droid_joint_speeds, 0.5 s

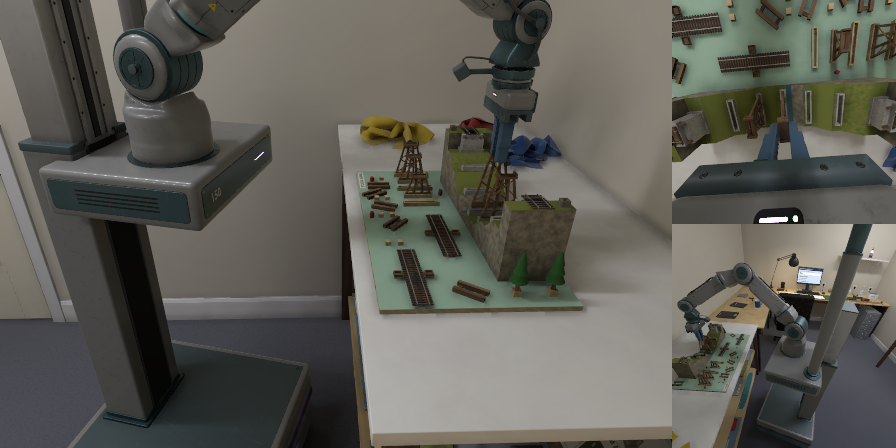R joints 6 48 28 81 -25 57 13, 648 121 149, 0 0 -100, -26 97 0, 14. Torso joints 555. Base. Camera 548 -745 440, -21 86 -47, 97 23 0

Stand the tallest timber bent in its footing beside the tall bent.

[0.00, 0.01, -0.01, 0.00, 0.00, -0.01, 0.00, 0.88, 0.000, 0.000, 0.000, 0.000]
